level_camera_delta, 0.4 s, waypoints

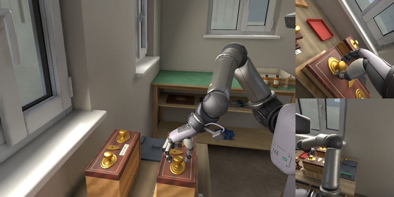R 93 400 576, 1 100 0, -99 1 10, 36, tips 13 15 105, 20 63 105, 5 63 105, -8 34 51. Base. Camera 603, 0 34 94, 100 0 0

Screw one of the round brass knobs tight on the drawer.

R501499500499383500501t499500500i500500500m500500500r500499503 B500500500
